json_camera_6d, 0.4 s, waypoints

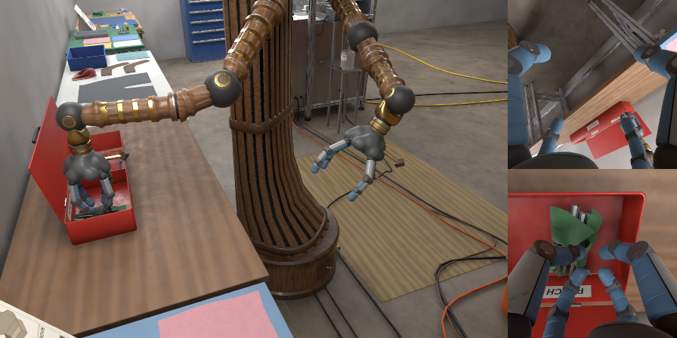R -478 107 1150, 4 87 48, -42 45 -78, 34, tips 0 -27 179, 27 0 179, 0 27 179, -27 0 179. L 253 30 1131, -54 79 29, 29 50 -82, 160, tips 0 89 179, 90 0 179, 0 -90 179, -90 0 179. Base. Camera 1599, -3 -86 -51
{"right": {"position": [-0.478, 0.107, 1.150], "rotation": [0.905, 0.174, -0.389, -0.424, 0.453, -0.784], "gripper": 0.034, "thumb": [0.000, -0.027, 0.179], "index": [0.027, 0.000, 0.179], "middle": [0.000, 0.027, 0.179], "ring": [-0.027, 0.000, 0.179]}, "left": {"position": [0.253, 0.030, 1.131], "rotation": [0.790, 0.360, 0.496, 0.286, 0.499, -0.818], "gripper": 0.160, "thumb": [0.000, 0.089, 0.179], "index": [0.090, 0.000, 0.179], "middle": [0.000, -0.090, 0.179], "ring": [-0.090, 0.000, 0.179]}, "base": [0.000, 0.000, 0.000]}

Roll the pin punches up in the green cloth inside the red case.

{"right": {"position": [-0.477, 0.087, 1.137], "rotation": [0.905, 0.198, -0.375, -0.424, 0.473, -0.772], "gripper": 0.041, "thumb": [0.000, -0.031, 0.179], "index": [0.031, 0.000, 0.179], "middle": [0.000, 0.032, 0.179], "ring": [-0.031, 0.000, 0.179]}, "left": {"position": [0.253, 0.030, 1.131], "rotation": [0.790, 0.361, 0.495, 0.286, 0.498, -0.819], "gripper": 0.159, "thumb": [0.000, 0.090, 0.179], "index": [0.090, 0.000, 0.178], "middle": [0.000, -0.089, 0.178], "ring": [-0.090, 0.000, 0.178]}, "base": [0.000, 0.000, 0.000]}
